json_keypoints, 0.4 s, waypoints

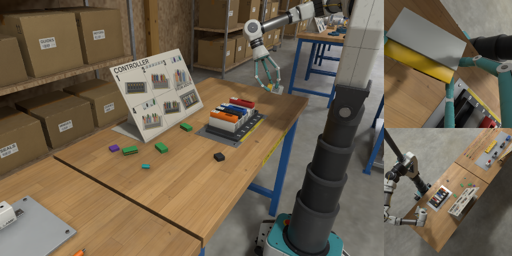R 336 -269 964, -52 12 -85, -24 93 28, 87, tips 0 -107 195, 18 13 200, -17 13 200. Base. Camera -15 967 1398, 48 -74 -48, -83 -55 2
{"arm": {"points": [398.0, -282.6, 1066.0, 348.6, -318.6, 949.6, 322.9, -218.6, 979.2], "thumb": [0.0, -106.7, 194.9], "index": [17.7, 13.2, 199.7], "middle": [-17.0, 13.5, 199.5]}, "base": [0.0, 0.0, 0.000]}

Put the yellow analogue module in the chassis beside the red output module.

{"arm": {"points": [389.9, -263.3, 1085.6, 366.0, -249.9, 959.9, 316.8, -189.1, 1010.1], "thumb": [0.0, -76.7, 204.3], "index": [11.9, -7.9, 194.4], "middle": [-10.7, -8.8, 194.1]}, "base": [-0.1, 0.0, 0.000]}
